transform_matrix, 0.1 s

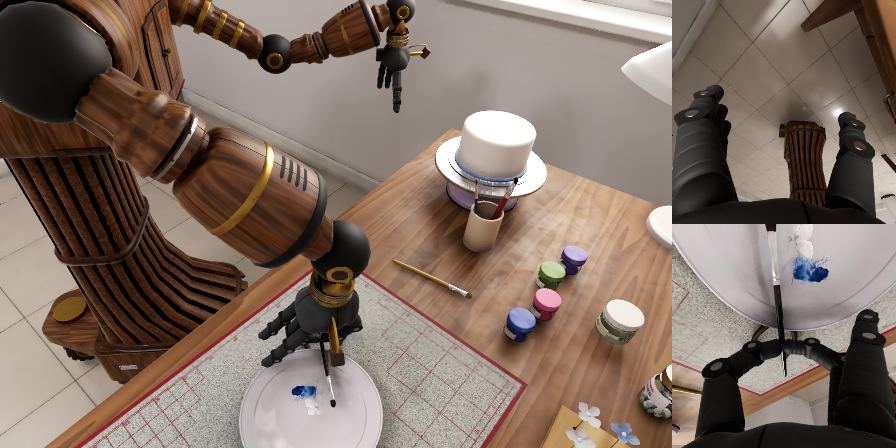R 443 -543 50, -12 12 -99, -99 -14 10, 0, tips 0 -11 129, 23 86 142, 0 7 131, -23 86 142. L 699 236 87, 0 0 -100, 0 -100 0, 126, tips 0 76 145, 23 -74 147, 0 -74 147, -23 -74 147. Camera 431 -948 668, 7 74 -67, 100 -9 1
right matrix: 0.128 -0.985 -0.115 0.443 -0.983 -0.142 0.118 -0.543 -0.132 0.098 -0.986 0.050; gripper: 0.000; thumb: 0.000 -0.011 0.129; index: 0.023 0.086 0.142; middle: 0.000 0.007 0.131; ring: -0.023 0.086 0.142
left matrix: 1.000 0.000 -0.001 0.699 0.000 -1.000 0.001 0.236 -0.001 -0.001 -1.000 0.087; gripper: 0.126; thumb: 0.000 0.076 0.145; index: 0.023 -0.074 0.147; middle: 0.000 -0.074 0.147; ring: -0.023 -0.074 0.147

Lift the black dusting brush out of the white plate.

right matrix: 0.130 -0.986 -0.103 0.443 -0.989 -0.137 0.065 -0.542 -0.078 0.094 -0.993 0.075; thumb: 0.000 -0.008 0.127; index: 0.023 0.089 0.140; middle: 0.000 0.000 0.127; ring: -0.023 0.089 0.140
left matrix: 1.000 0.000 -0.001 0.699 0.000 -1.000 0.000 0.236 -0.001 0.000 -1.000 0.087
